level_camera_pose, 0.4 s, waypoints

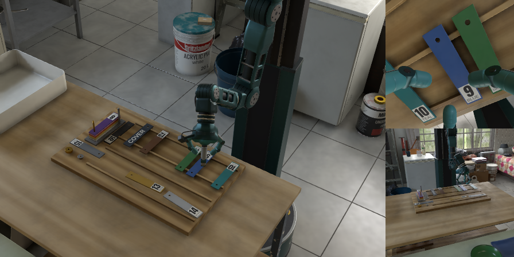R 78 1256 1359, 0 100 1, 6 -1 100, 51, tips 0 -34 138, 29 17 139, -29 17 138. Base. Camera 1326, 2 64 77, 100 -3 0
R519814590500600501506499600051t500500500i500500500m500500500 B500500500

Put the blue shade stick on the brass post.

R518825590500600500507500600052i501500501
